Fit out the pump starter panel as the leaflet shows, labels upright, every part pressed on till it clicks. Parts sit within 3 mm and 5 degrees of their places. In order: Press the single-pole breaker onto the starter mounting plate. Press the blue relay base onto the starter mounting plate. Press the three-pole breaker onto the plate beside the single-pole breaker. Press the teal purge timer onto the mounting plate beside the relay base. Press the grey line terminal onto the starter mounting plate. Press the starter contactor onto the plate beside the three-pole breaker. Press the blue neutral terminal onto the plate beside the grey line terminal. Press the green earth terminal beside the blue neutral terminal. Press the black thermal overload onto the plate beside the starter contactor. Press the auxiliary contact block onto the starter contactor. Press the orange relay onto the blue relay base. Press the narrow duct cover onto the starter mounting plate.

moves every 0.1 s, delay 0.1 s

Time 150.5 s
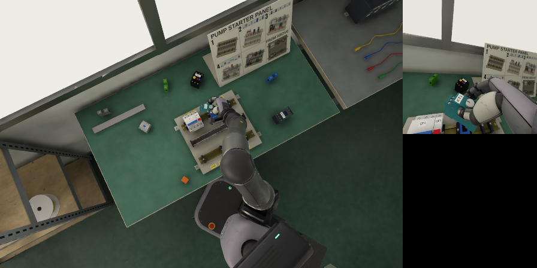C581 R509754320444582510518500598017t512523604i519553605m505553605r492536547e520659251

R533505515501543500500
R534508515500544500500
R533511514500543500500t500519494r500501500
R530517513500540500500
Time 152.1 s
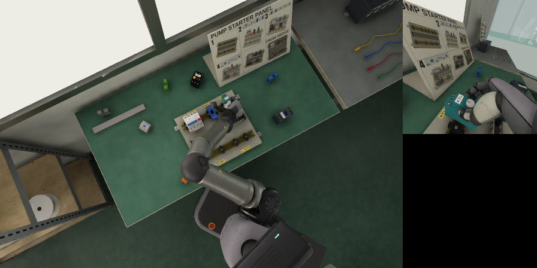C581 R530773331474582551589500546017t511523604i519552605m505553605r492537547e493687251

R500502499499501502500
R501505500498502504500
R501510500
R501514500
R500515499500501501500
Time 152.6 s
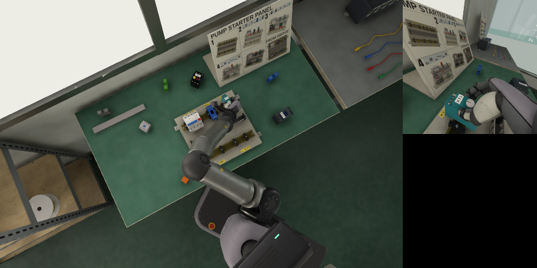C581 R530774331472582551590503544017t511523604i519552605m505553605r492537547e494686253

R500513498
R500509498
hold
hold
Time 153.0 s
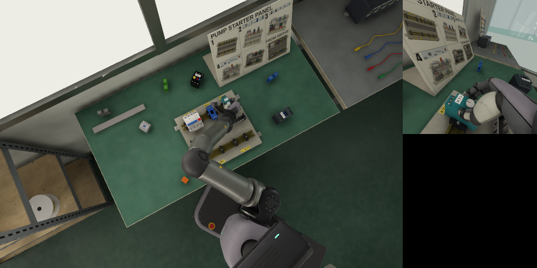C581 R530779331472582551590504544017t511523604i519552605m505553605r492537547e493690255

hold
R500501499t503523492i499489496m500488494
R500504500t504532485i499484493m499483491
R499506500t505534484i498483493
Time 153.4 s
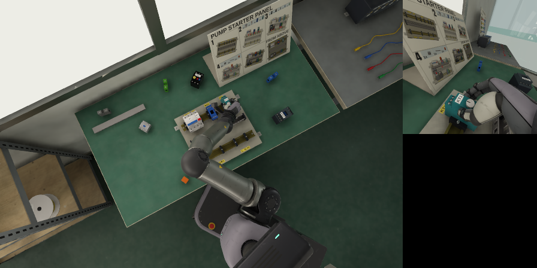C581 R530779331472581551590504544017t511523604i519552605m505553605r492537547e493690255

R499508500t504535483i497483493m501482491
R499511500
R498514500
R498515500t506536483i499482493m505484493
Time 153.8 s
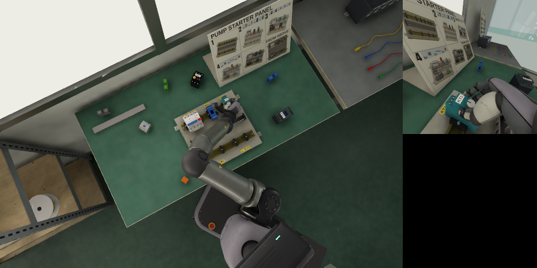C581 R531779332472581552590503544016t511523604i518552605m499552604r492537547e493691256

R498515501
hold
R498513502
R498508501
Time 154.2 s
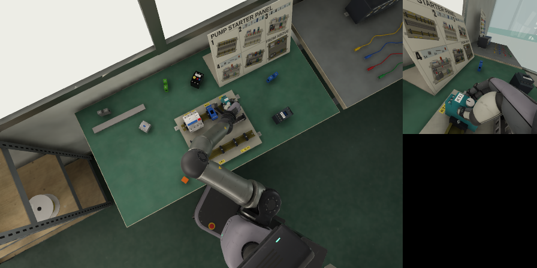C581 R531780331472580552590503544016t514523604i518552605m503552604r492537547e493692256

R499502500
R500498499
R500495499
R500495498m501482492
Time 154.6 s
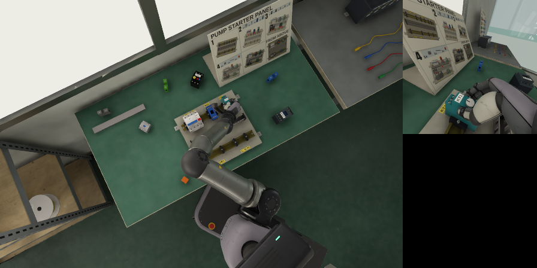C581 R530780331472581551590503544016t513523604i518552605m503552604r492537547e493691256

R500495498
hold
hold
hold
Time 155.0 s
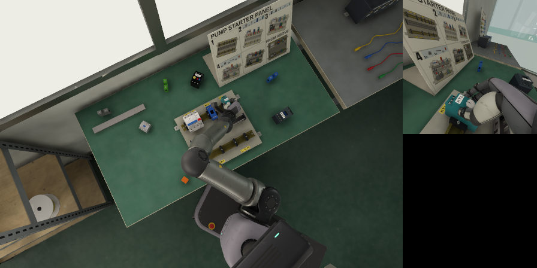C581 R530779332472582551590503544016t511523604i518552605m500552605r492537547e493690255

R500499498t503519494i500491497m504489495
R500501498t501500500i500499500m500499500
Rt500499500i500501500m499501500
Rt500498500i499503500m498503500
Rt500497500i499504500m499503500
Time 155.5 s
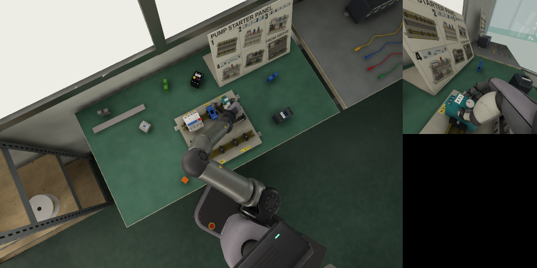C581 R530779331472581551590503544020t511521604i518554606m500554606r492537547e493690255

R500498499t500493500i500508500m500508500r500499502
R502488499t501487500i501515500m502516500r500499504
R507478499500501500500t501481500i502521500m502522500r500499504
R520471498501504500500t501483500i502518500m503518500r500499505
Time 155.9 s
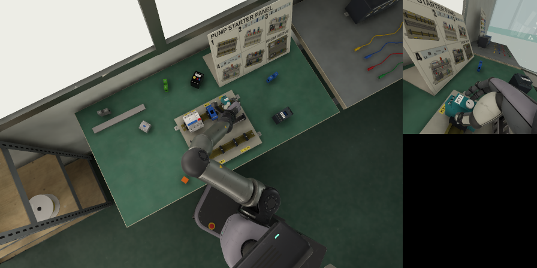C581 R531778331472582551590504544043t512511605i518566606m500567606r492535549e493690255

R536469498501508500500m504510499r500499504e515476502
R552472497502512500500r500499504
R562476497502514500500t500499500
R567481496502515500500m501501500
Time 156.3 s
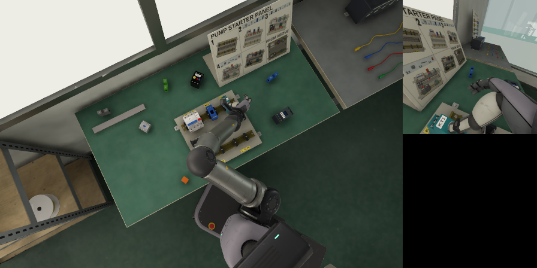C581 R542769331477581554593503536071t513497605i520581606m504581605r492534555e498682256

R569484496502515500500
R570487496502515500500
R570490496502515500500
R571492496502516500500
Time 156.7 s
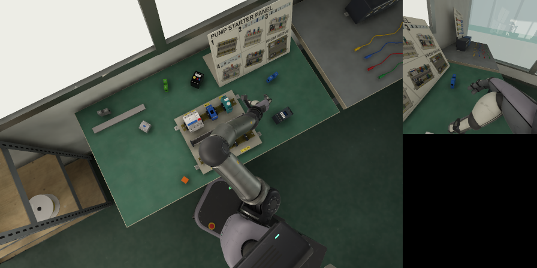C581 R564764331485580559598503520071t512497605i520581606m505581605r492534555e507677263

R571493497503516499500
R570495497503515499500
R568497497502515499500e535507527
R563499496502514499500
